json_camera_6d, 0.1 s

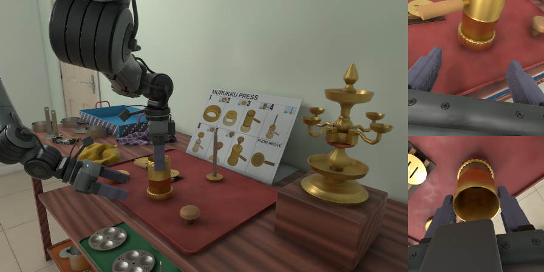R -127 71 784, -1 96 27, 19 27 -94, 63. L -225 140 776, 87 35 33, 25 27 -93, 94. Base. Camera 401, 1 -96 -28
{"right": {"position": [-0.127, 0.071, 0.784], "rotation": [0.981, -0.042, 0.189, 0.193, 0.269, -0.943], "gripper": 0.063}, "left": {"position": [-0.225, 0.140, 0.776], "rotation": [0.420, -0.896, -0.148, 0.246, 0.269, -0.931], "gripper": 0.094}, "base": [0.000, 0.000, 0.000]}

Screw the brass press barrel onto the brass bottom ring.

{"right": {"position": [-0.128, 0.075, 0.784], "rotation": [0.962, 0.092, -0.258, -0.273, 0.264, -0.925], "gripper": 0.048}, "left": {"position": [-0.226, 0.140, 0.777], "rotation": [0.425, -0.893, -0.148, 0.245, 0.271, -0.931], "gripper": 0.094}, "base": [0.000, 0.000, 0.000]}
